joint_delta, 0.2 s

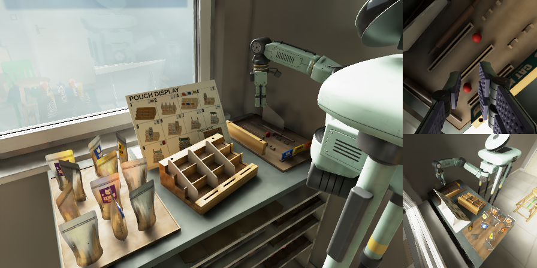R joints 64 114 -85 74 110 -106 -31, 730 -245 176, -8 -7 -99, -69 72 1, 22. Torso joints 601. Base. Camera -19 571 585, 74 -48 -48, -55 -84 0

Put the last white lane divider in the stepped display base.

R490491474421497514587500 B500500500
